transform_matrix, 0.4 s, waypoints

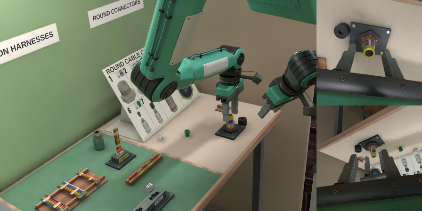R 210 -58 955, 56 0 -83, 0 100 0, 45. L 381 -57 872, -1 0 -100, -36 93 0, 51. Base. Camera -498 709 1528, 78 -43 -46, -52 -85 -9
right matrix: -0.826 0.001 0.564 0.210 -0.001 1.000 -0.004 -0.058 -0.564 -0.004 -0.826 0.955; gripper: 0.045
left matrix: -0.933 -0.361 -0.007 0.381 -0.361 0.933 -0.003 -0.057 0.008 0.000 -1.000 0.872; gripper: 0.051
base: 0.000 0.000 0.000

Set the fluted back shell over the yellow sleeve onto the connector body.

right matrix: -0.826 0.001 0.564 0.210 -0.001 1.000 -0.003 -0.058 -0.564 -0.003 -0.826 0.955
left matrix: -0.933 -0.361 -0.007 0.384 -0.361 0.933 -0.003 -0.028 0.008 -0.001 -1.000 0.908
